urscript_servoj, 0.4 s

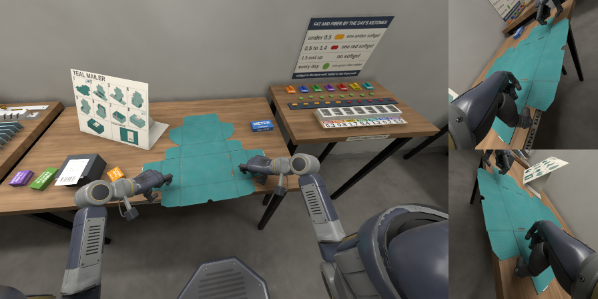R joints 85 19 -80 104 55 -75 -49, 436 -174 21, 11 13 -98, 64 75 18, 27, tips 16 18 107, 16 75 107, 6 43 74, -10 40 66, -21 39 59. L joints 85 18 -80 105 54 -75 -49, 435 174 22, 11 -13 -98, -64 75 -17, 27, tips 16 -17 107, 16 -75 107, 6 -43 74, -10 -40 66, -22 -39 59. Torso joints 565. Base. Head -9 50. Camera 108 -12 622, 63 -10 -77, -16 -99 0
servoj([1.4827, 0.3329, -1.3982, 1.8210, 0.9565, -1.3051, -0.8515]) # right
rq_move(184) # right
set_thumb([0.016, 0.018, 0.107]) # right
set_index([0.016, 0.075, 0.107]) # right
set_middle([0.006, 0.043, 0.074]) # right
set_ring([-0.010, 0.040, 0.066]) # right
set_little([-0.021, 0.039, 0.059]) # right
servoj([1.4840, 0.3213, -1.3929, 1.8278, 0.9437, -1.3153, -0.8545]) # left
rq_move(184) # left
set_thumb([0.016, -0.017, 0.107]) # left
set_index([0.016, -0.075, 0.107]) # left
set_middle([0.006, -0.043, 0.074]) # left
set_ring([-0.010, -0.040, 0.066]) # left
set_little([-0.022, -0.039, 0.059]) # left
set_torso([0.565])
set_base([0.000, 0.000, 0.0000])
set_head([-0.1614, 0.8762])

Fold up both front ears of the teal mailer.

servoj([1.5302, 0.2835, -1.4388, 1.7560, 0.9345, -1.2667, -0.9333]) # right
rq_move(180) # right
set_thumb([0.017, 0.017, 0.107]) # right
set_index([0.016, 0.077, 0.107]) # right
set_middle([0.006, 0.043, 0.075]) # right
set_little([-0.021, 0.039, 0.060]) # right
servoj([1.5370, 0.2910, -1.4518, 1.7603, 0.9352, -1.2622, -0.9259]) # left
rq_move(179) # left
set_index([0.015, -0.077, 0.107]) # left
set_ring([-0.010, -0.041, 0.066]) # left
set_little([-0.021, -0.039, 0.059]) # left
set_base([0.000, 0.000, -0.0001])
